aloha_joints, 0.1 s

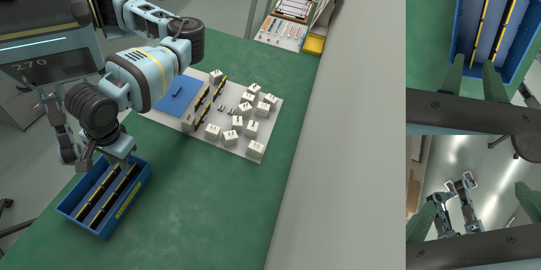R joints 153 75 -77 141 -51 108 -92, 280 -299 257, 0 0 -100, -26 -97 0, 110. L joints 129 26 -88 89 -85 94 12, 558 111 138, 1 0 -100, -77 -63 -1, 27. Torso joints 314. Base. Camera 908 152 682, -51 29 -81, 43 90 5
[2.253, 0.454, -1.544, 1.546, -1.486, 1.638, 0.212, 0.24, 2.672, 1.308, -1.347, 2.459, -0.894, 1.891, -1.600, 1.00, 0.314, 0.000, 0.000, 0.000]

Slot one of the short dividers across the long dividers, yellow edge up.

[2.252, 0.619, -1.531, 1.729, -1.475, 1.653, 0.232, 0.24, 2.673, 1.308, -1.347, 2.459, -0.894, 1.892, -1.600, 1.00, 0.314, 0.000, 0.000, 0.000]
